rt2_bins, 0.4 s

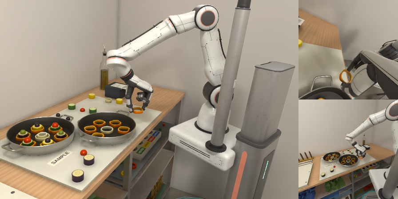R 352 241 103, 1 -1 -100, -22 -98 1, 28, tips 22 33 176, 22 101 178, 9 64 89, -14 61 79, -31 59 72. Base. Camera -501 1053 599, 65 -68 -35, -70 -71 8

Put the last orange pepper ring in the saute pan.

0 106 197 127 127 128 137 231 128 128 128 128 128 128 128 128 128 128 128 128 128 128 128 128 128 128
